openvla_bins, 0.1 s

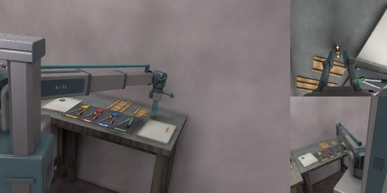R 57 97 1557, -13 94 31, 5 32 -95, 26. Base. Camera 607, 13 -94 -31

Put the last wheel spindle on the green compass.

128 129 128 128 128 128 69 128 128 128
